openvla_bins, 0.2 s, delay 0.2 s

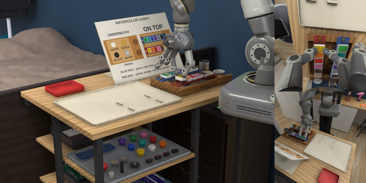R 182 -85 1924, 1 94 33, -64 -25 73, 16, tips 0 -21 176, 30 113 167, 0 19 179, -30 119 162. Camera 639, -1 -95 -33

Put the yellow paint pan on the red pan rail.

128 130 129 128 128 128 1 128 128 128 128 128 128 128 128 128 128 128 128
